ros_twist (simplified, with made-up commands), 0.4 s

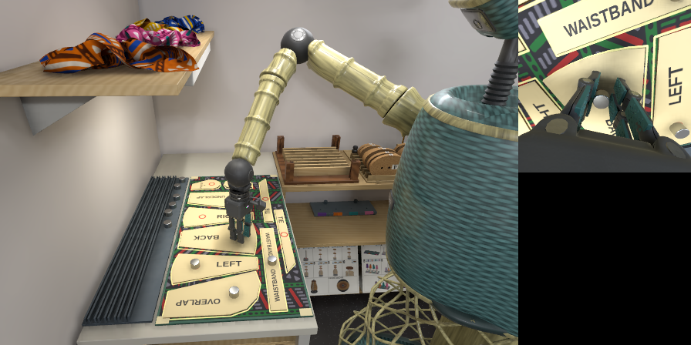R 629 -41 812, 0 0 -100, 29 96 0, 26. Base. Camera 374 756 1490, 21 -86 -47, -97 -24 1

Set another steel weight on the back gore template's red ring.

twist: {linear: {x: -0.002, y: 0.002, z: 0.000}, angular: {x: 0.01, y: 0.00, z: 0.00}}
gripper: {position: 0.018}
cmd_vel: {linear: {x: 0.000, y: 0.000}, angular: {z: 0.000}}
